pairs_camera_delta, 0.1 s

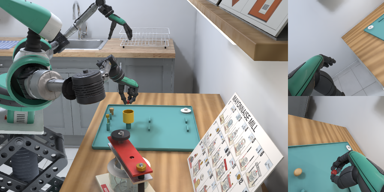R -74 22 1502, 0 93 36, 81 -21 55, 7, tips 15 35 124, 24 57 126, 6 57 125, -11 42 56, -22 42 51. L -139 -333 1898, -1 94 35, -100 -2 5, 96, tips 15 12 123, 21 -106 124, 4 -106 125, -13 -107 122, -28 -104 102. Base. Camera 640, 0 -94 -35

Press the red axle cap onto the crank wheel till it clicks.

R: position x=+21 y=-1 z=-51 rotation rx=-0.2 ry=+0.3 rz=+0.4 grip=-7 thumb thumb_x=+1 thumb_y=+11 thumb_z=-3 index index_x=-2 index_y=-6 index_z=-2 middle middle_x=+0 middle_y=-4 middle_z=-1 ring ring_x=+0 ring_y=+0 ring_z=+0 little little_x=+1 little_y=-1 little_z=+0 | L: position x=+0 y=+0 z=+0 rotation rx=+0.1 ry=+0.0 rz=+0.0 | base forward=+0 left=+0 turn_left=+0.0
